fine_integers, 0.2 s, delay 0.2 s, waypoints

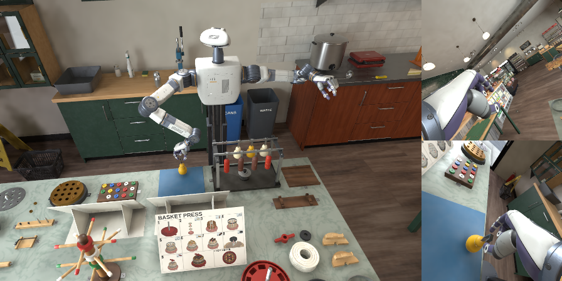R 367 -284 146, -1 0 -100, -32 -95 0, 17, tips 16 24 124, 15 69 125, 6 44 74, -10 40 66, -22 39 59. L 498 540 620, 72 26 -64, -60 -22 -77, 17, tips 15 -24 124, 15 -69 126, 7 -43 74, -10 -40 66, -22 -39 60. Base. Camera 1625 -167 1274, -78 5 -62, 9 100 -3
36686,-28418,14629,30966,-5110,-99,1737,1553,2402,12405,1544,6913,12533,615,4364,7413,-986,3994,6607,-2158,3923,5944,49781,53961,61954,-19281,13482,-6336,1713,1484,-2405,12410,1489,-6922,12557,652,-4314,7390,-1005,-4014,6597,-2158,-3884,5980,0,0,0

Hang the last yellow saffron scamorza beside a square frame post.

36692,-28415,14646,31009,-4954,-59,1070,1553,2852,12405,1544,6413,12533,623,4403,7346,-990,3985,6604,-2096,3923,5878,49780,53977,61950,-19283,13481,-6337,1773,1471,-2418,12409,1562,-6963,12561,647,-4328,7415,-1006,-4013,6605,-2056,-3891,5907,0,38,-3
